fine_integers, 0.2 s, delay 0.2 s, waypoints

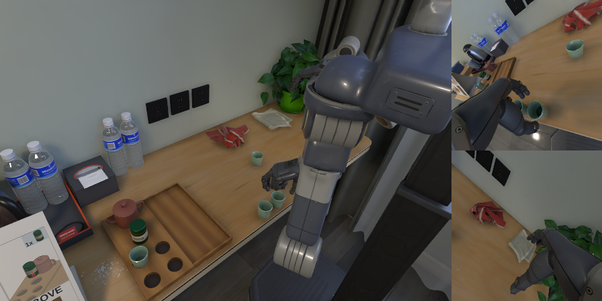R 394 -295 983, 0 0 -100, 100 0 0, 96, tips 15 -12 123, 21 106 124, 4 106 125, -13 107 122, -28 104 102. L 221 80 829, 0 1 -100, -87 -50 0, 62, tips 15 -8 124, 24 -85 125, 6 -85 125, -10 -40 66, -22 -39 59. Base. Camera -76 690 1472, 53 -59 -61, -72 -69 4
39383,-29454,98332,-22188,-22196,15,9600,1495,-1202,12307,2112,10563,12425,395,10631,12533,-1254,10667,12163,-2815,10435,10223,22059,8024,82950,-27153,15710,36,6157,1500,-825,12449,2365,-8474,12535,579,-8491,12517,-1001,-3996,6606,-2155,-3854,5926,0,0,0

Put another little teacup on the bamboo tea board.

39384,-29433,98344,-22200,-22205,7,9600,1492,-1200,12307,2112,10562,12425,393,10631,12533,-1256,10666,12164,-2816,10434,10224,22059,8024,81450,-27229,15542,-24,6266,1498,-855,12449,2363,-8492,12535,575,-8508,12520,-1004,-4000,6623,-2128,-3856,5926,-16,20,1
